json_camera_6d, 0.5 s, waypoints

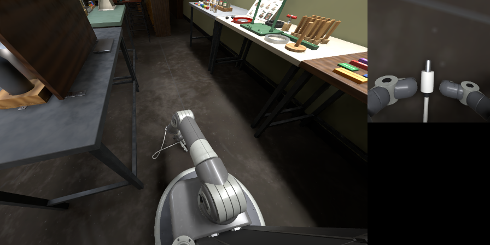R 5 181 1269, 37 48 80, 43 67 -60, 28, tips 0 -27 158, 30 123 159, 0 24 160, -30 123 158. Base. Camera 1109, 0 -64 -77
{"arm": {"position": [0.005, 0.181, 1.269], "rotation": [0.823, -0.567, -0.039, 0.433, 0.669, -0.604], "gripper": 0.028, "thumb": [0.000, -0.027, 0.158], "index": [0.030, 0.123, 0.159], "middle": [0.000, 0.024, 0.160], "ring": [-0.030, 0.123, 0.158]}, "base": [0.000, 0.000, 0.000]}

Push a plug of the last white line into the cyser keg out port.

{"arm": {"position": [0.005, 0.189, 1.280], "rotation": [0.823, -0.566, -0.039, 0.433, 0.670, -0.603], "gripper": 0.028, "thumb": [0.000, -0.027, 0.158], "index": [0.030, 0.125, 0.158], "middle": [0.000, 0.025, 0.160], "ring": [-0.030, 0.128, 0.154]}, "base": [0.000, 0.000, 0.000]}
